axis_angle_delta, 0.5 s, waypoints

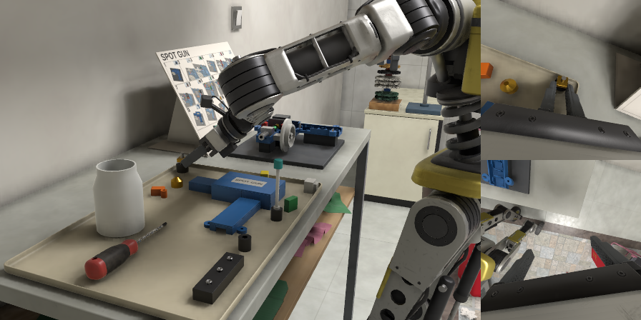R 330 -309 221, 0 0 -100, 71 -71 0, 110. L 492 334 35, 67 38 -64, 49 -87 0, 19. Base. Camera -328 1050 391, 64 -70 -31, -74 -68 1

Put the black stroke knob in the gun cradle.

left position: 0.1 -1.3 3.0; rotation: -0.95 0.02 0.32 3.8; gripper: 1.3
base: 0.0 0.0 0.0
